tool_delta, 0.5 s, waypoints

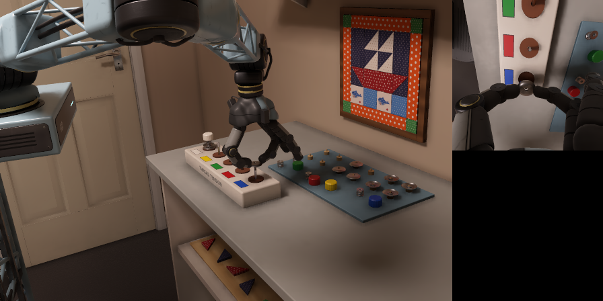R 37 451 1112, 0 100 0, 88 0 47, 23, tips 0 -26 158, 30 114 166, 0 20 160, -30 108 169. Base. Camera 541, -3 35 94, 100 8 0

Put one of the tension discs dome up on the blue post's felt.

R500499503500500500486t500503499i500500500m500495498r500500500 B500500500
